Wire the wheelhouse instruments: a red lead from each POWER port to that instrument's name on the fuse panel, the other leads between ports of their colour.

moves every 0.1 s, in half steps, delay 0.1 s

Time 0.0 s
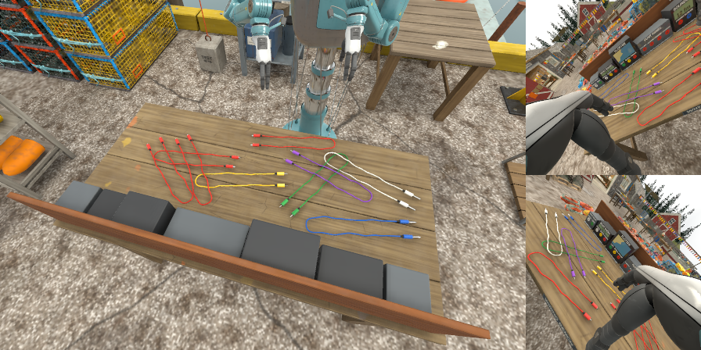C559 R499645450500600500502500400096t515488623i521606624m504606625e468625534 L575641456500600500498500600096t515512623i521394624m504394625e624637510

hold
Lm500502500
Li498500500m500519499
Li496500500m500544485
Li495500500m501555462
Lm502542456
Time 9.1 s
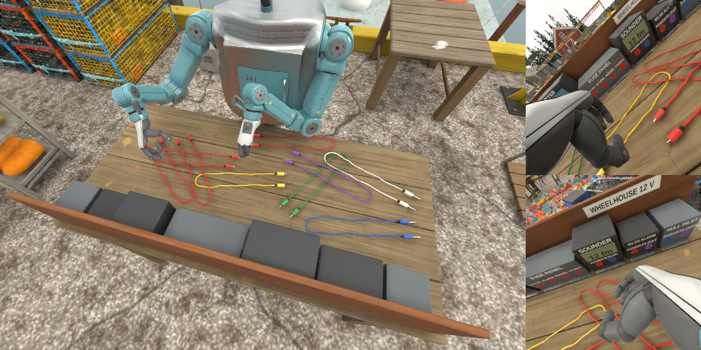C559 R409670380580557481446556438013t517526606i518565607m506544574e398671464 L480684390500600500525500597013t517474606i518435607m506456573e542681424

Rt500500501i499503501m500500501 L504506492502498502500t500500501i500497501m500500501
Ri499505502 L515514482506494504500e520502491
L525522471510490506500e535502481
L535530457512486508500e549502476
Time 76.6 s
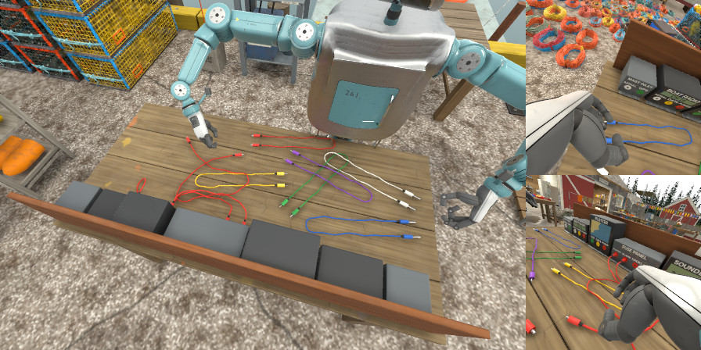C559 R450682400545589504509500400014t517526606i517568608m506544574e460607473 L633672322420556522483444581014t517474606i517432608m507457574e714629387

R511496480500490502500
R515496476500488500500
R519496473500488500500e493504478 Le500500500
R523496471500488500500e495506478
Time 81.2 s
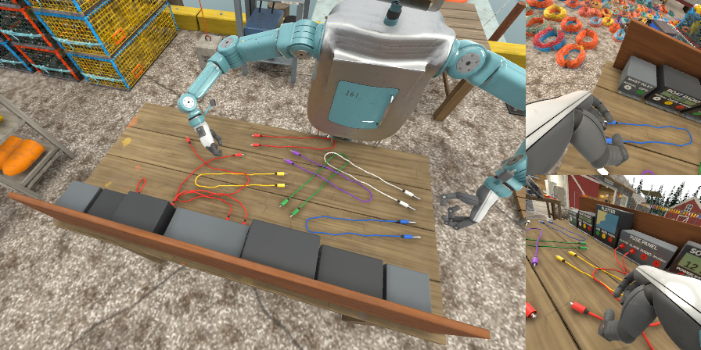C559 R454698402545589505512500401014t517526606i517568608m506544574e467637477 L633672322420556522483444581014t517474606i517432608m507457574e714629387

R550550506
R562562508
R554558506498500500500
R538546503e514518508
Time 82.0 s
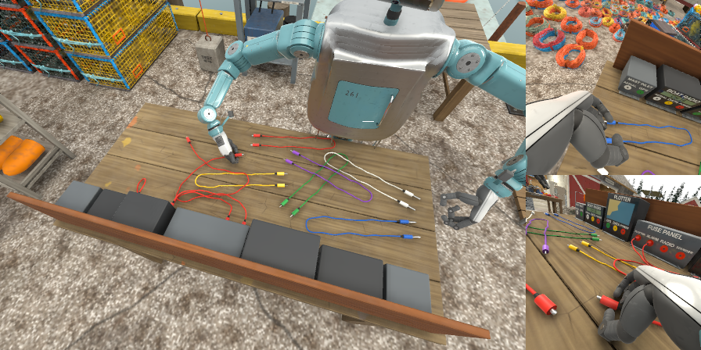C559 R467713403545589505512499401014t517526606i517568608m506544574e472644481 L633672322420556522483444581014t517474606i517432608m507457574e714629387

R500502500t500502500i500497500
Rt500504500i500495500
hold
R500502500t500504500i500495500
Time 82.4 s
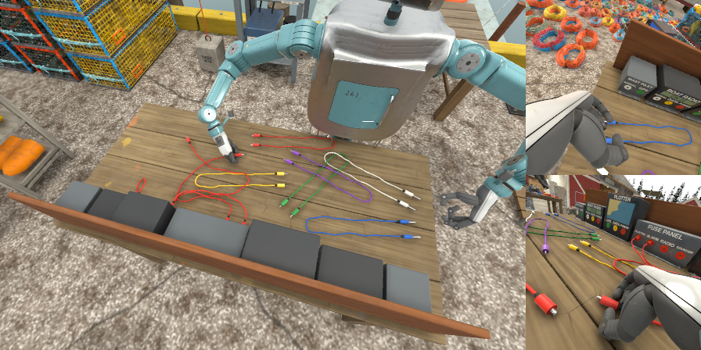C559 R467713403545589505512499401009t518529606i518563608m506544574e472644481 L633672322420556522483444581014t517474606i517432608m507457574e714629387

Ri501495500
Ri501495500
Rt500502500i501495500
Rt500503500i500495500
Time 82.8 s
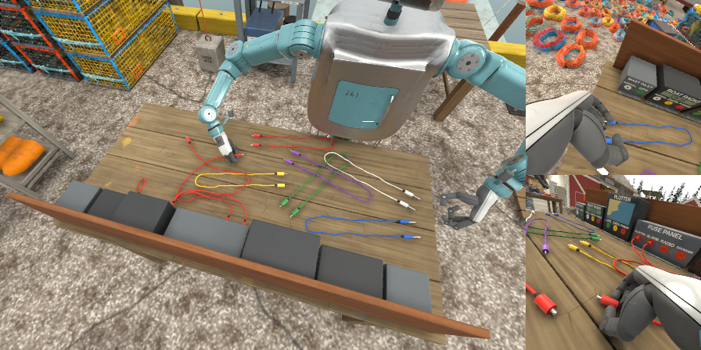C559 R467713403545589505512499401004t518532606i519559608m506544574e472644481 L633672322420556522483444581014t517474606i517432608m507457574e714629387

Rt500499500i500499500
Rt501508496i502492495m500500499
Rt502517491i504485489m500500497
Rt502520489i503482487
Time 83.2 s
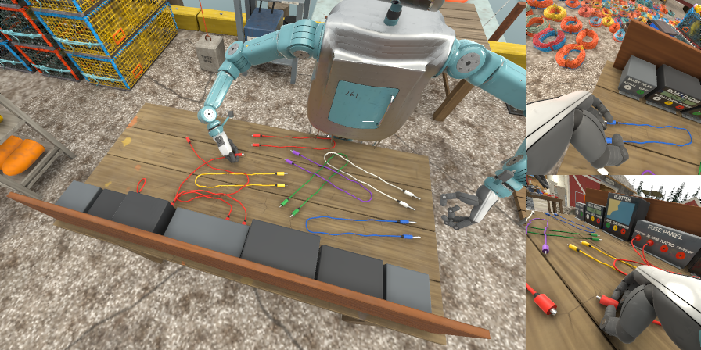C559 R467713403545589505512499401001t518534605i519556607m506544572e472644481 L633672322420556522483444581014t517474606i517432608m507457574e714629387

Rt501515492i502486491m500500497
R500494500t501512494i502488493m500500497
R500484500t500510496i501489495m500500497
R496462500t501510495i500489494m500500497
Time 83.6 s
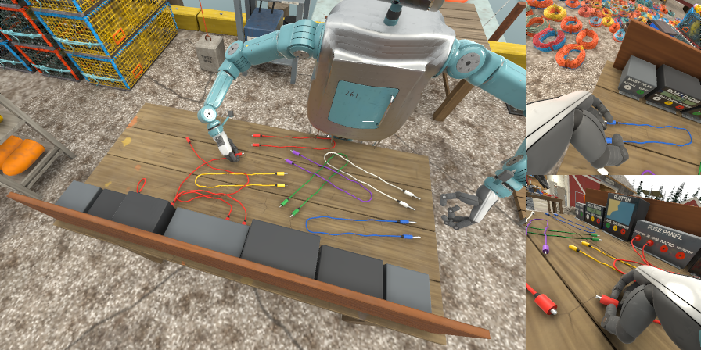C559 R467712403545589505512499401001t517534606i521557607m507544569e472643482 L633672322420556522483444581014t517474606i517432608m507457574e714629387

R494444500m500500497
R494442498
R494452498m500500497
R496472500
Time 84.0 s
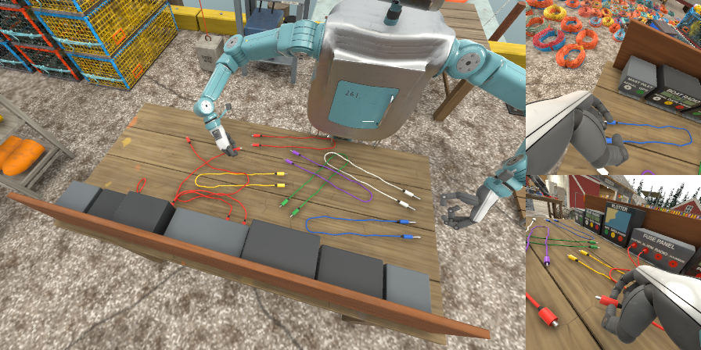C559 R466701403545589505512499401001t517534606i522557608m507544566e471638484 L633672322420556522483444581014t517474606i517432608m507457574e714629387

hold
Rm500501498
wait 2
R508494486504512502500
R519484471508526502500
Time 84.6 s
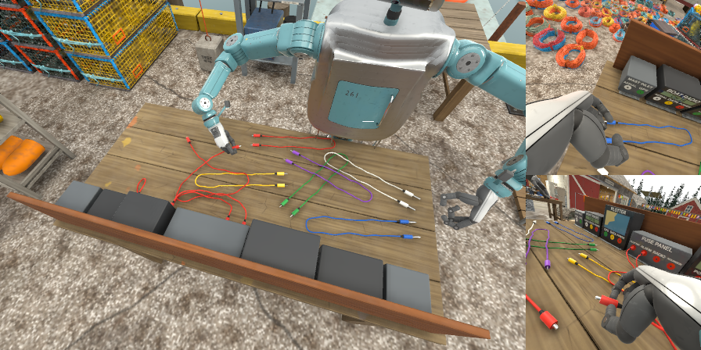C559 R466699403545589505511500401002t517534606i522557608m507545563e471638485 L633672322420556522483444581014t517474606i517432608m507457574e714629387

R532474453512542500500t502511494e490466506
R540470441514554500500t503514492i500486491
R544468435514556498500t503517490i500484489e480464487
R544466437514556494500t504519488i502482487e487494478
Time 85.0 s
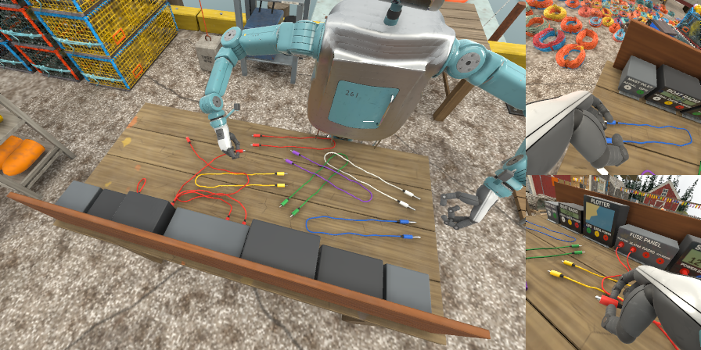C559 R474693390545589498474511404001t518534606i519557608m507545563e467630484 L633672322420556522483444581014t517474606i517432608m507457574e714629387

R544472435514560492500t504521487i504480486e489520466
R544482431514564492500t504523485i505479484e482518443
R540490435512560492500e474504429
R530494447510550492500e482512435
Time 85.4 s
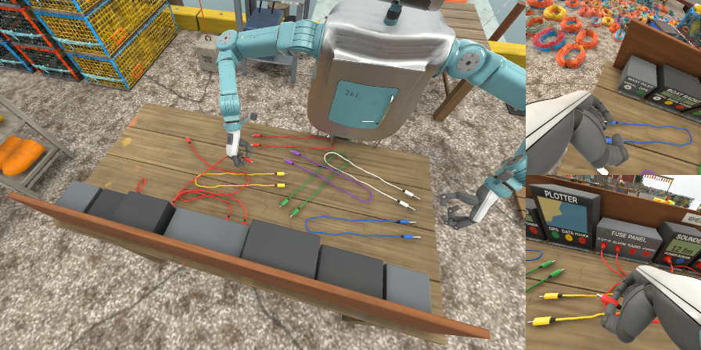C559 R483689376546588488438522425001t519535606i519557608m507545563e463632473 L633672322420556522483444581014t517474606i517432608m507457574e714629387

R526500455508544492500e508562446
R530500451506546490500e530600439
R540500439508554488500e543612415
R546500430508560486500e552602394
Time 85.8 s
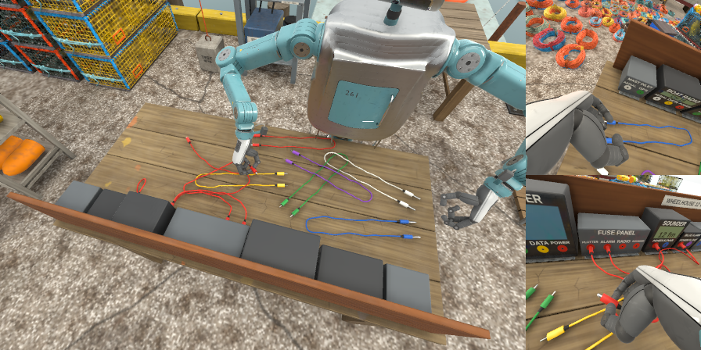C559 R489689367546586478420530448001t519535606i518557608m507545563e468649459 L632672322421556522483444581014t517474606i517432608m507457574e714629387

R551502426509564484500e554578386
R548508430507564484500e560562390
R548516430503562484500e571554398
R548524430501562482500e579548407
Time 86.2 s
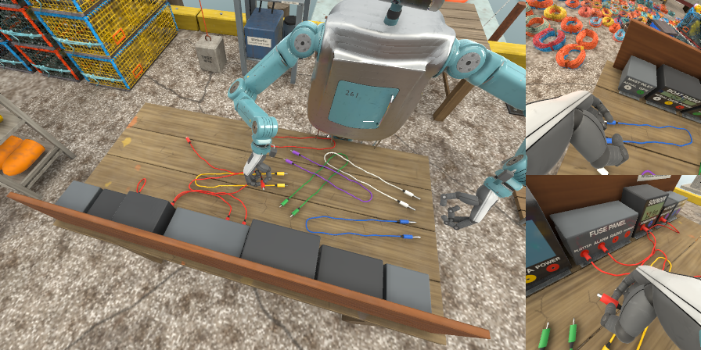C559 R500691349542582460410543495001t519535606i518557608m507545563e481664435 L632672322421556522483444581014t517474606i517432608m507457574e714629387

R548526428501564482500e583538413
R542532429499558484500e581526425
R530538431496548488500e572516438
R510542436496534492500e560508452
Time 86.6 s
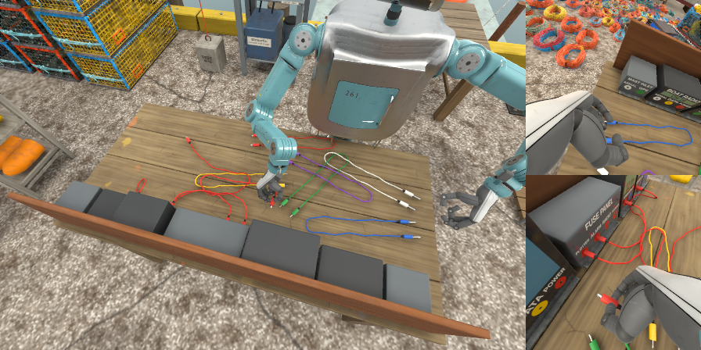C559 R508696335532578446419553527001t519535605i518557608m507545563e498670419 L633672321420556522483444581014t517474606i517432608m507457574e714629387

R490540440498516496500
R480530447
R479516461
R485504475
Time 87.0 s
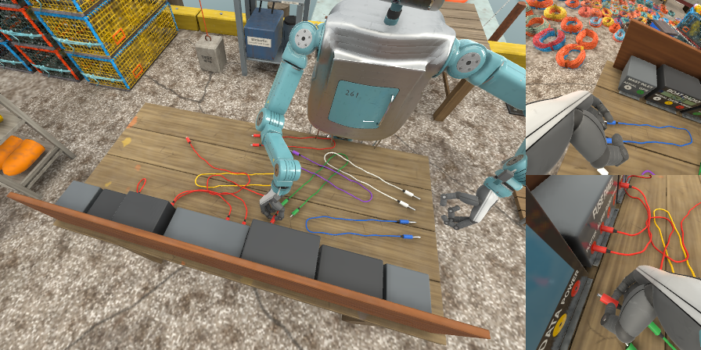C559 R506703323528576442424555535001t519535605i518557608m507545563e503668411 L633672322420556522483444581014t517474606i517432608m507457574e714629387

Rt502521487i505479485
R498500498t501517490i504482488m500501499
Rt500513493i503485491m500501498
Rt500509495i502489494
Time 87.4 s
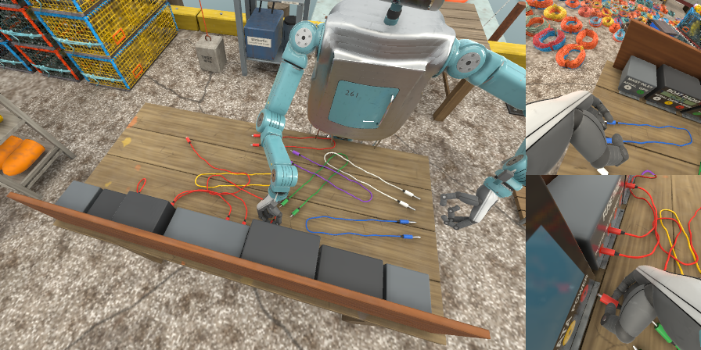C559 R505703320528576442424555535001t519535606i519557608m507545562e503667410 L633672322420556522483444581014t517474606i517432608m507457574e714629387

hold
Rm500500501
hold
R498500498500496500500
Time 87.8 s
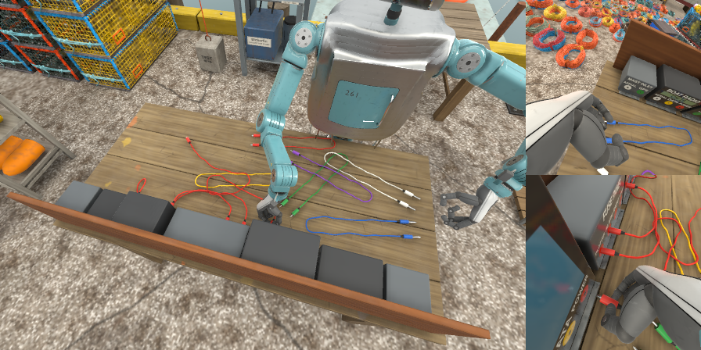C559 R505703320528576442424555535002t519534606i518557608m507546562e503667410 L633672322420556522483444581014t517474606i517432608m507457574e714629387

R496500494500490500500
R494500490500484498500
R495500484500478498500
R493498484500482498500
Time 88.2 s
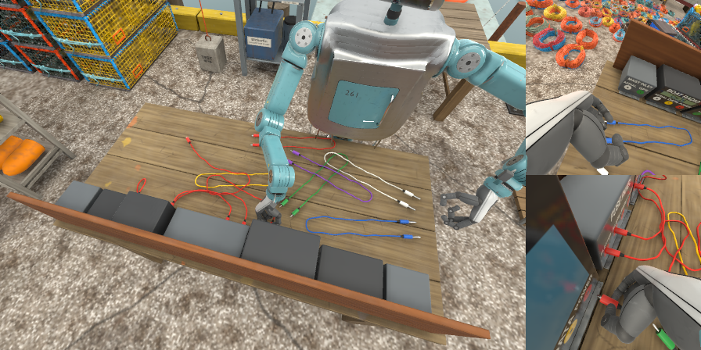C559 R504703319535576445421556526002t519534606i518557608m506546562e501666410 L633672322420556522483444581014t517474606i517432608m507457574e714629387

R496498490500490500500
R498500494
hold
hold
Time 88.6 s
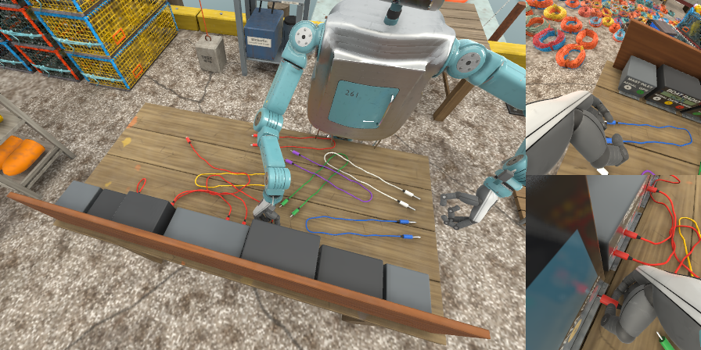C559 R504703317538576447420556523002t519534606i518557608m506546562e501665409 L633672322420556522483444581014t517474606i517432608m507457574e714629387

hold
R498498500
R498498496
R496496492
R496498488
R496500488
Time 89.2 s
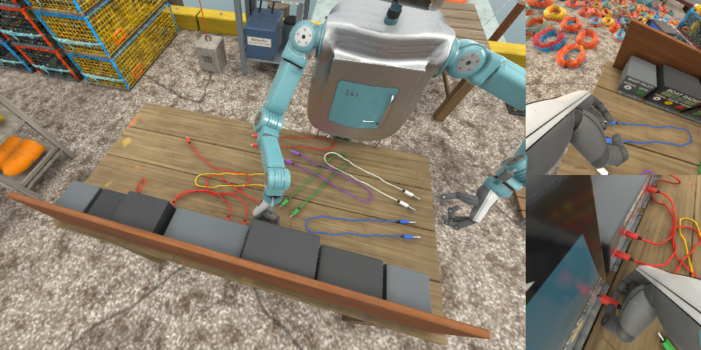C559 R503703316538576447420556523002t519534606i518557608m506546562e501664407 L633672322420556522483444581014t517474606i517432608m507457574e714629387

R496498490
Rt501512494i503486491
Rt502514492i504484489
Rt502517490i504482487
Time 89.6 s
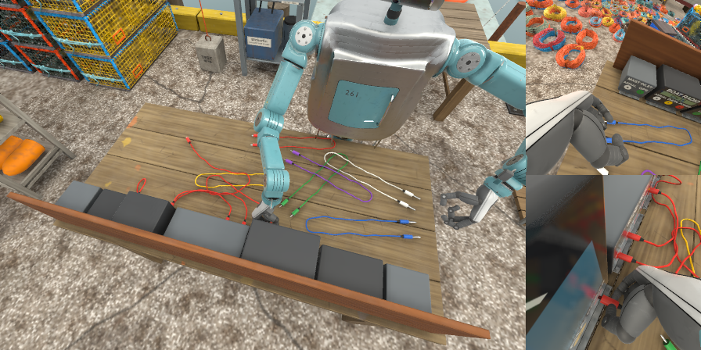C559 R503703315538576447420556523002t517535606i518557608m506546562e501664407 L633672322420556522483444581014t517474606i517432608m507457574e714629387

Rt503519489i505480486
Rt503521487i505479484
R500498492498500500500t503522486i505478483
R498498488496502500500
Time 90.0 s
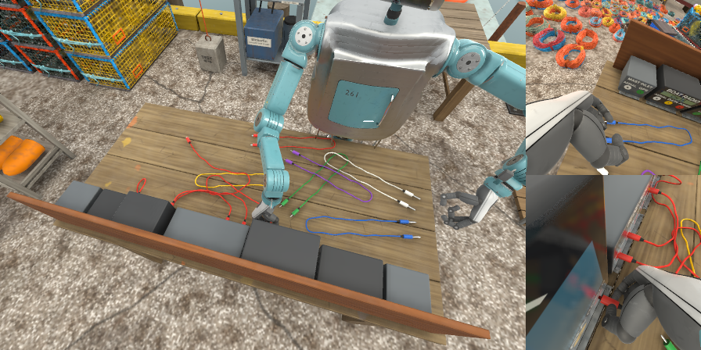C559 R503703315537576447420556523001t517535606i518557608m506546562e502664407 L633672322420556522483444581014t517474606i517432608m507457574e714629387

R499498484494504502500
R499496478492506502500
R499494474490506502500
R499492474490504502500
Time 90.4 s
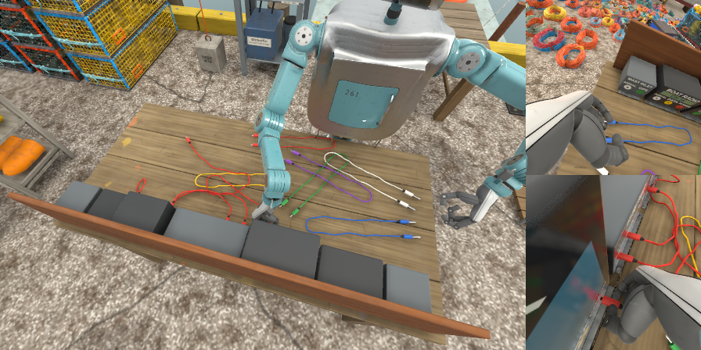C559 R502703313535574442421556524001t515535605i518557608m506546562e503664407 L633672322420556522483444581014t517474606i517432608m507457574e714629387

R499494478494502502500
hold
hold
hold
R500496492t503512494i503487493
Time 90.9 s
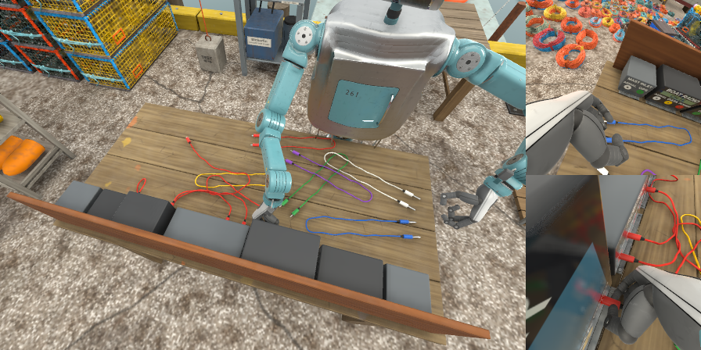C559 R502703312533573441421556524001t515536605i518557608m506546562e503664407 L633672322420556522483444581014t517474606i517432608m507457574e714629387

R500498502t501500500i500499500
R502500504t500499500i500501500
Rt500498500i500501500
Rt499498499i500501499
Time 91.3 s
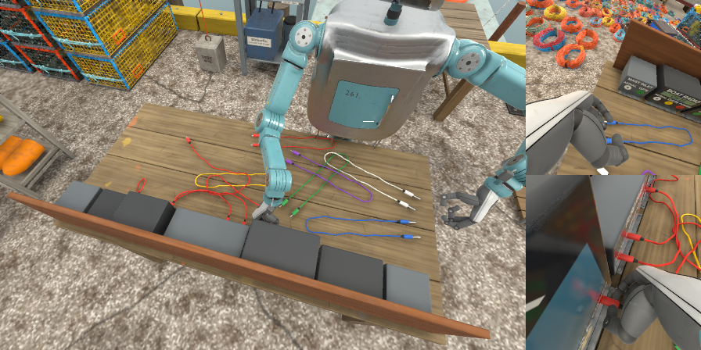C559 R502703313533572440420556523004t515534606i518559609m506546562e502665408 L633672321420556522483444581014t517474606i517432608m507457574e714629387

R502500500t499497499i500502499
R502492504t500491500i499509499m500499504
R504484510t502492501i499510499m500499506
R507468522t502496501i499507500e484502513
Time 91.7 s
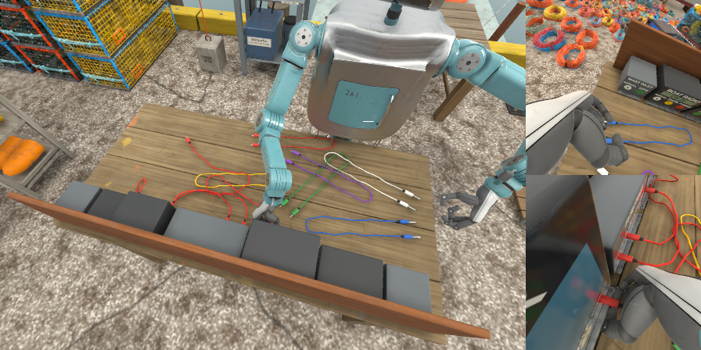C559 R503701314534573440420556523014t515526606i517567607m507545565e502666409 L633672322420556522483444581014t517474606i517432608m507457574e714629387

R515458531500496502500i500501500m500500506
R537460533502480508500m500500505
R563472532504464512500t501501500m500499505
R587486523503448518500
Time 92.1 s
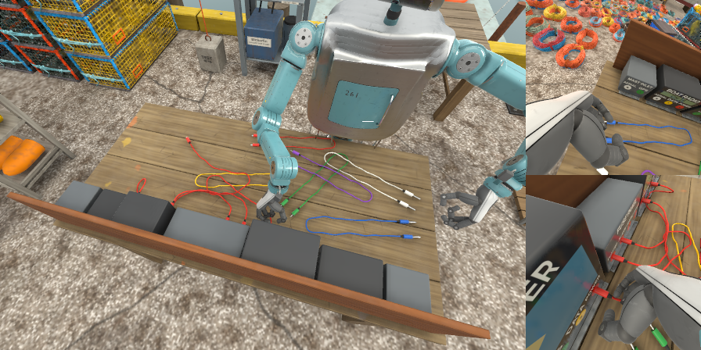C559 R513693322539576447414550509015t517526606i517568607m506544573e499667412 L633672322420556522483444581014t517474606i517432608m507457574e714629387

R604496516501436524500m500499502
R612500512499432526500e506498492
R612500510495430526500e506496488
R610500510491430524500e508496488
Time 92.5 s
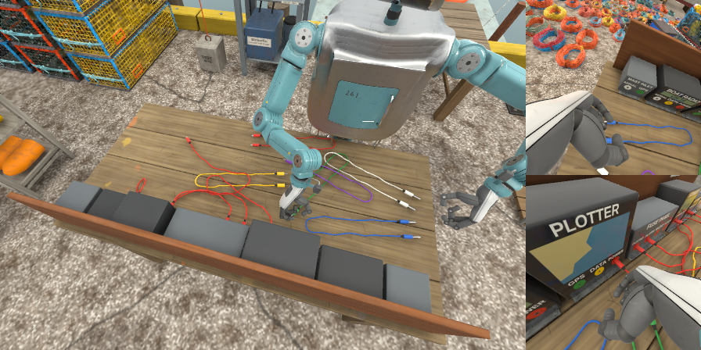C559 R534693325544583465411534469014t517527606i517568607m506543574e501667411 L633672322420556522483444581014t517474606i517432608m507457574e714629387

R612502510489430524500e510498488
R612502510485432522500e512496486
R612504512483432519500
R612506512481432517500
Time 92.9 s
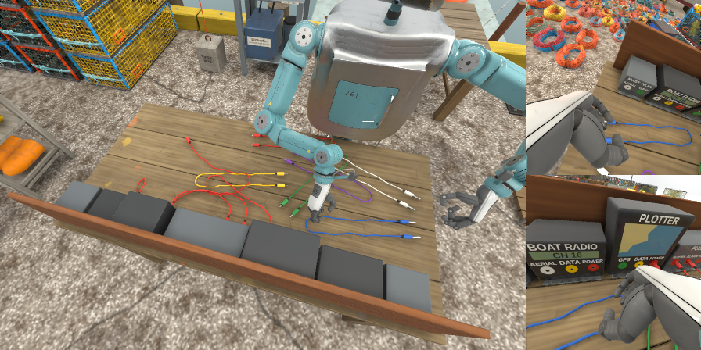C559 R561694328543588480439513422014t517527606i517568607m506543574e504666408 L633672322420556522483444581014t517474606i517432608m507457574e714629387

R606510510482434513500
R584508507484448509500
R558506506488464506500e506496490
R530504503494482502500e500496494
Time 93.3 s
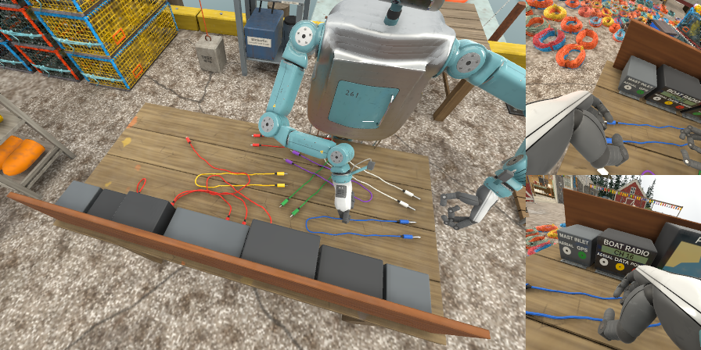C559 R577696330543589486468500405014t517527606i517568607m506543574e507666406 L633672322420556522483444581014t517474606i517432608m507457574e714629387

hold
hold
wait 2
B500500501
B500502511
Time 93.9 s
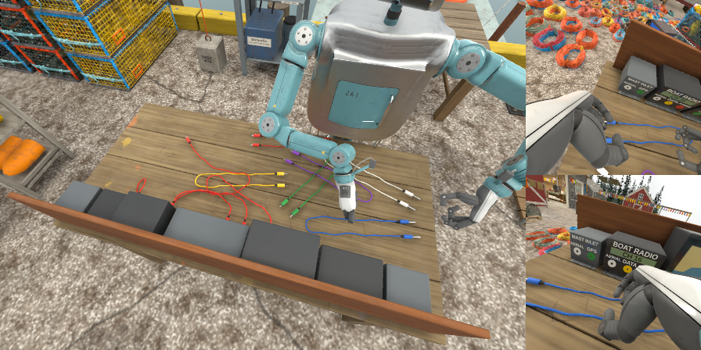C559 R577696330543589486469500405014t517527606i517568607m506543574e507666405 L633672322420556522483444581014t517474606i517432608m507457574e714629387

B500505528
B500508544
B500509554
B500510555
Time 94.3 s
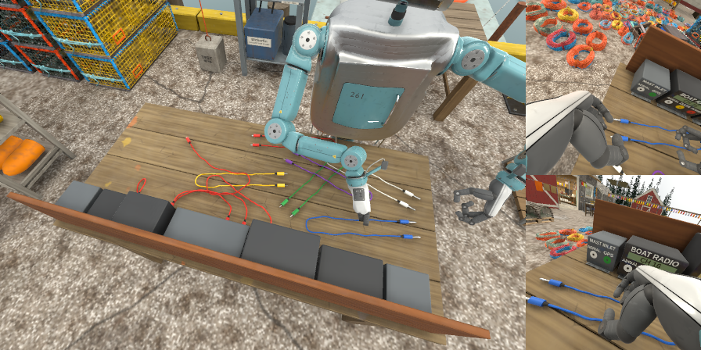C559 R598696327545589492483500401014t517527606i517568607m506543574e516666394 L654672328418556511472444578014t517474606i517432608m507457574e724629402

B501508547
B501505532
B500502513
hold
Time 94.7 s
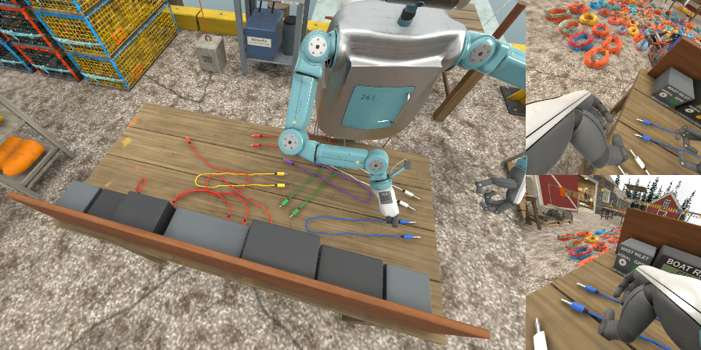C559 R610696327545589496491500400014t517527606i517568607m506543574e524666385 L666672332417556504466444575014t517474606i517432608m507457574e731629415

hold
hold
hold
hold
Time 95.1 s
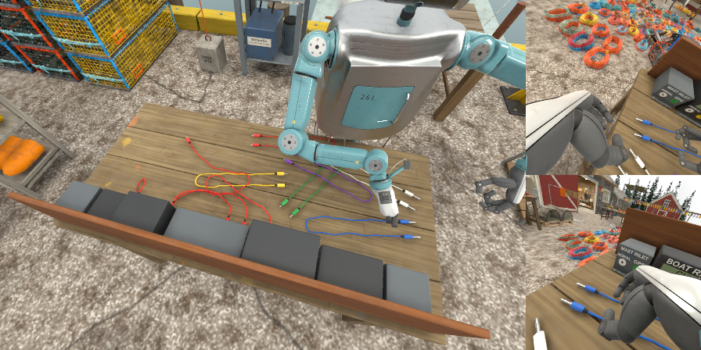C559 R609696327545589496491500400014t517527606i517568607m506543574e524666386 L665672332417556504466444575014t517474606i517432608m507457574e731629414

hold
R516514499
R534532497500498500500
R554550498500496500500
R562562496500496500500
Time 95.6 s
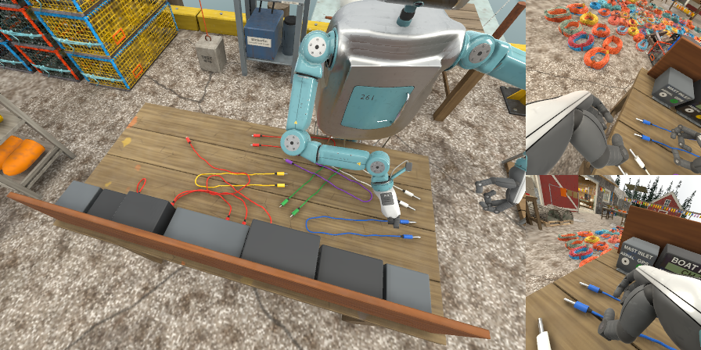C559 R616702327545589497492500400014t517527606i517568607m506543574e530667386 L665672332417556504466444575014t517474606i517432608m507457574e731629414

R556558498
R540546497498498500500
R522530499
R510518500
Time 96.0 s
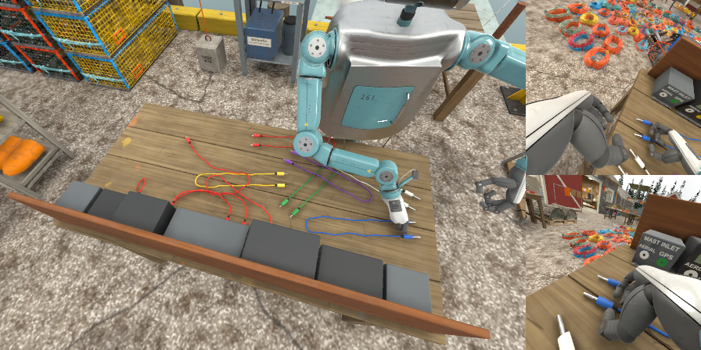C559 R625712326545589497494500400014t517527606i517568607m506543574e539669387 L665672332417556504466444575014t517474606i517432608m507457574e731629414

R504508500
hold
Rt500499501
hold
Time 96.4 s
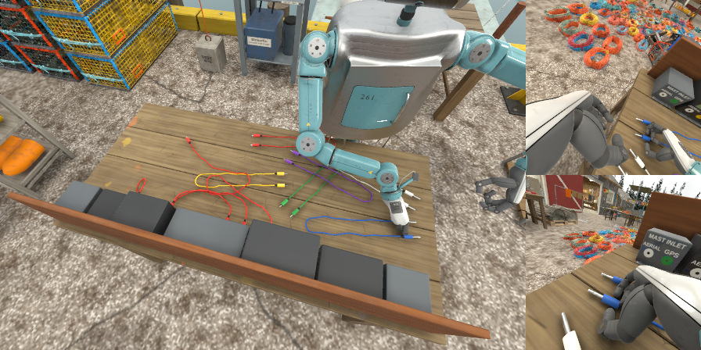C559 R625713326545589497494499400014t517527606i517568607m506543574e540669388 L665672332417556504466444575014t517474606i517432608m507457574e731629414

hold
Rt500504501i500496501
Rt500504500
Rt500504500i500495500
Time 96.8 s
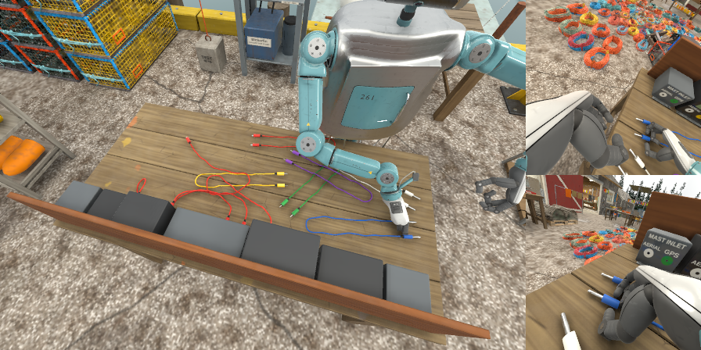C559 R625713326545589497494499400010t518529606i517565608m506543574e540669388 L665672332417556504466444575014t517474606i517432608m507457574e731629414

Ri501495500
Rt500502500i501495500
Rt500502500i501495500
Rt500503500i501495500
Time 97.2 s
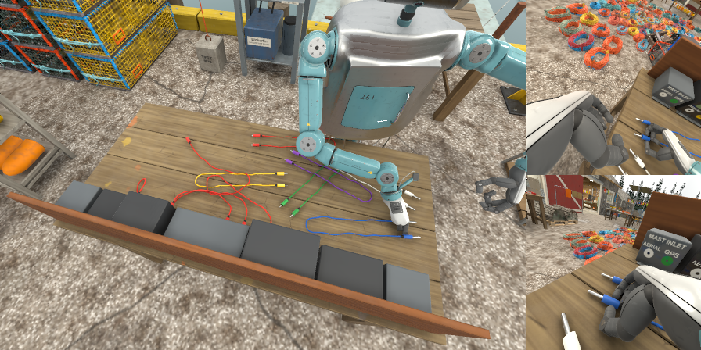C559 R625713326545589497494499400005t518531606i518560608m507543574e540669388 L665672332417556504466444575014t517474606i517432608m507457574e731629414

Ri500495500
Rt500501499i500498498
Rt501510494i502490493m500500498
Rt502519488i504483487m500500497
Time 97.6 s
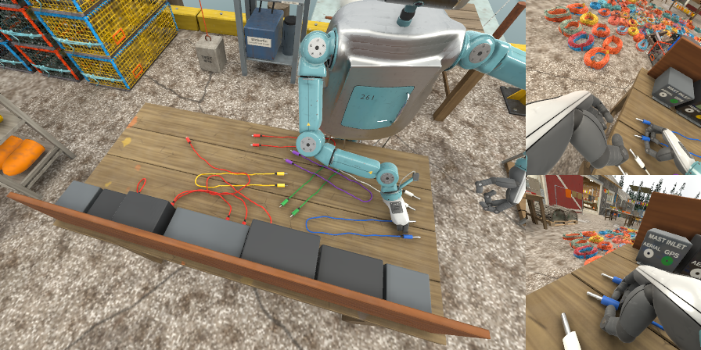C559 R625713326545589497494499400003t518532606i519558608m507543574e540669388 L665672332417556504466444575014t517474606i517432608m507457574e731629414

Rt502522487i504481486m500500497
R498498500t502517491i503484490m500500497
R498492500t501514494i502486493m500500497
R500480500t501510496i502489496m500500497e494492490
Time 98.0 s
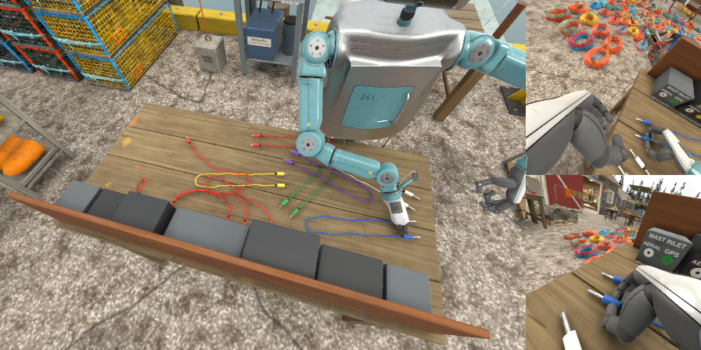C559 R625713326545589497494500400000t518535605i519557607m507543570e540669388 L665672332417556504466444575014t517474606i517432608m507457574e731629414

R498458500t501509496m500500497e491486484
R496436500t501510495i500489494m500500497e489484482
R494418500e489480478
R494416500m500500497
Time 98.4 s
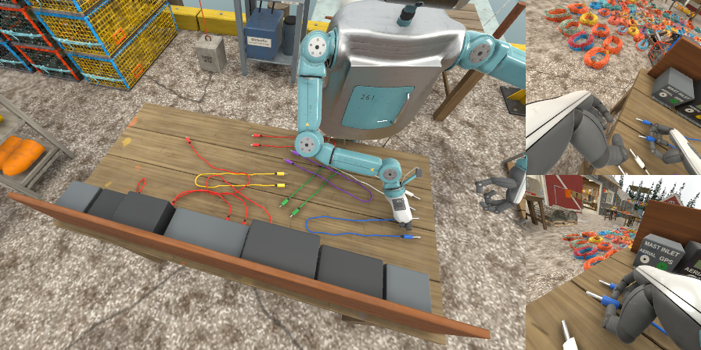C559 R624700327545589497493499400001t518534606i518557608m507543566e537666384 L665672332417556504466444575014t517474606i517432608m507457574e731629414

R496432500t502511493
R498456500t501510494m500501498
R500480500
Rm500501499
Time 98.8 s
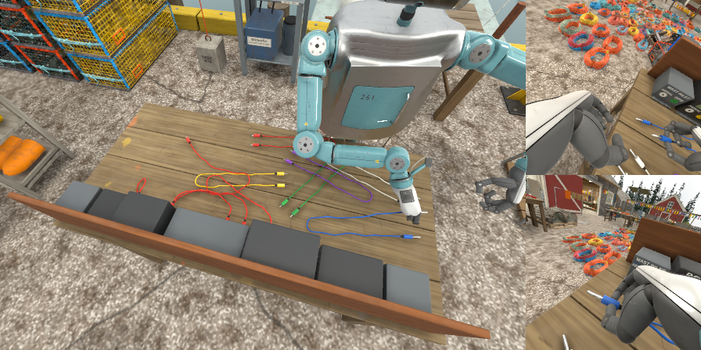C559 R624690327545589497494499400001t518534606i518557608m507544564e537663381 L665672332417556504466444575014t517474606i517432608m507457574e731629414

Rm500501499
hold
hold
B499496498
B498487495
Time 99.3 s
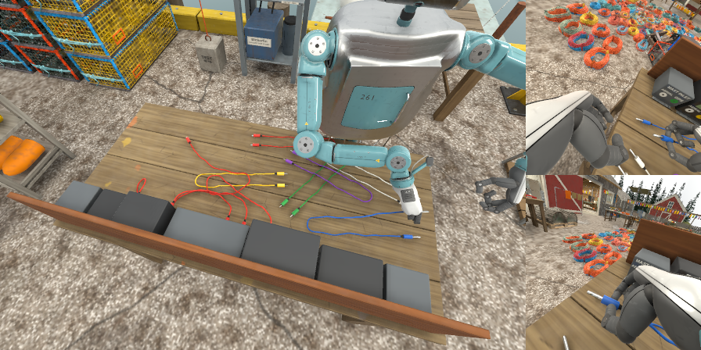C559 R623690327545589497493500400002t518534606i518557608m507545563e536663382 L664672332417556505466444576014t517474606i517432608m507457574e730629414

B497477491
B496467488
B494457484
B492450481
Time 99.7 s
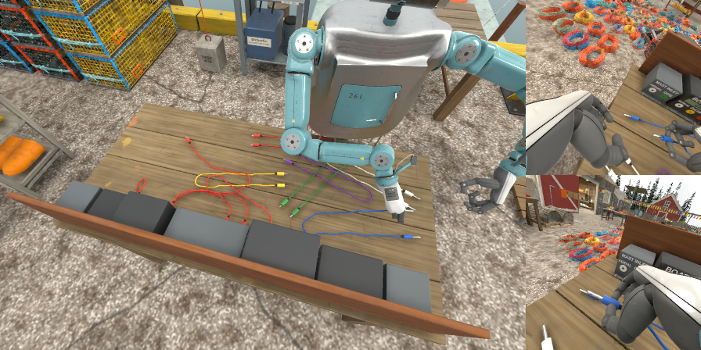C559 R605690328545589495490500401002t518534606i518557608m507545563e520663386 L647672332418556508469444577014t517474606i517432608m507457574e715629412

B491444479
B491440478
B491437477
B490436476
